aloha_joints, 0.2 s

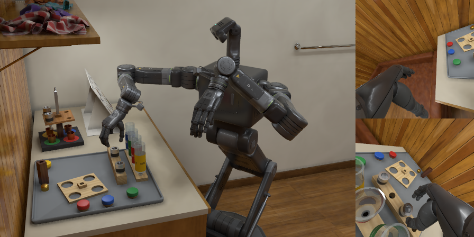R joints 93 66 -90 116 55 -75 69, 495 -306 943, 0 0 -100, 97 -25 0, 54, tips 15 13 124, 24 81 125, 7 82 126, -10 40 66, -21 39 60. L joints 93 34 -52 105 63 -110 56, 499 148 1135, -1 0 -100, -100 0 1, 96, tips 15 12 123, 21 -106 124, 4 -106 125, -13 -107 122, -28 -104 102. Torso joints 266. Base. Camera 1539 786 1665, -75 -54 -38, -59 81 1
[1.617, 0.592, -0.914, 1.836, 1.091, -1.916, 0.978, 1.00, 0.015, 0.012, 0.123, 0.021, -0.106, 0.124, 0.004, -0.106, 0.125, -0.013, -0.107, 0.122, -0.028, -0.104, 0.102, 1.619, 1.148, -1.567, 2.026, 0.962, -1.307, 1.209, 0.56, 0.015, 0.013, 0.124, 0.024, 0.081, 0.125, 0.007, 0.082, 0.126, -0.010, 0.040, 0.066, -0.021, 0.039, 0.060, 0.266, 0.000, 0.000, 0.000]

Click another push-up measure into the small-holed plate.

[1.617, 0.592, -0.914, 1.836, 1.091, -1.916, 0.978, 1.00, 0.015, 0.012, 0.123, 0.021, -0.106, 0.124, 0.004, -0.106, 0.125, -0.013, -0.107, 0.122, -0.028, -0.104, 0.102, 1.616, 1.149, -1.567, 2.027, 0.960, -1.306, 1.210, 0.56, 0.015, 0.013, 0.124, 0.023, 0.081, 0.125, 0.007, 0.081, 0.125, -0.010, 0.040, 0.066, -0.021, 0.039, 0.060, 0.266, 0.000, 0.000, 0.000]
